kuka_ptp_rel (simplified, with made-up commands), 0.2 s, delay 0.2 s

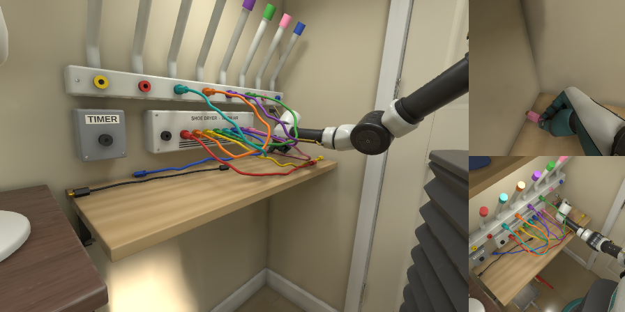R joints 43 31 49 -17 -56 116, 603 -646 796, 64 -16 -75, -29 -96 -4, 0, tips 15 37 126, 16 55 127, 6 44 72, -10 40 64, -21 39 58. Torso joints 255. Base. Camera 299 355 979, 43 -88 -20, -89 -45 3

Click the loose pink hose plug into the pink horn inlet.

PTP_REL {A1 1.62, A2 -0.59, A3 -2.90, A4 -2.77, A5 -0.04, A6 2.55}
